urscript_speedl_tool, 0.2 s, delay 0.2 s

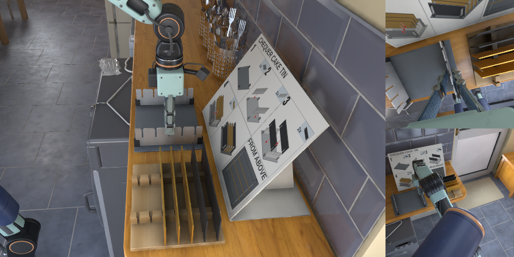R -36 532 688, 1 100 1, 12 1 -99, 14. Base. Camera 604, 3 62 79, 100 -5 0

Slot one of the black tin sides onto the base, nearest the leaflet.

speedl(in_tool([0.030, 0.080, -0.080, -0.03, -0.02, -0.62]), a=5)
rq_move(229)
set_base([0.000, 0.000, 0.00])
